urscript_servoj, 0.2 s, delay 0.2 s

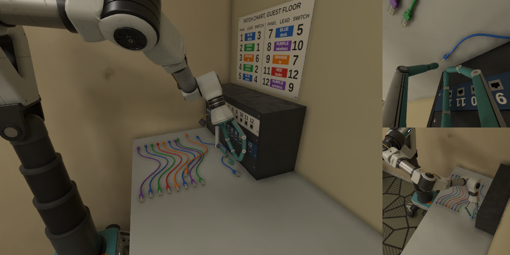R joints 86 16 -125 77 71 -71 50, 690 -176 880, 21 -39 -90, 93 37 5, 16, tips 0 -29 200, 6 4 200, -6 4 200. Torso joints 481. Base. Camera 395 -685 1262, 22 89 -40, 96 -27 -6
servoj([1.5032, 0.2745, -2.1779, 1.3383, 1.2470, -1.2371, 0.8793])
rq_move(232)
set_thumb([0.000, -0.029, 0.200])
set_index([0.006, 0.004, 0.200])
set_middle([-0.006, 0.004, 0.200])
set_torso([0.481])
set_base([0.000, 0.000, 0.0000])

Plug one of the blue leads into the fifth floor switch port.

servoj([1.4361, 0.2515, -2.1758, 1.2631, 1.2274, -1.2059, 0.8906])
rq_move(233)
set_thumb([0.000, -0.029, 0.199])
set_index([0.005, 0.003, 0.200])
set_middle([-0.005, 0.003, 0.200])
set_base([0.000, 0.000, -0.0001])
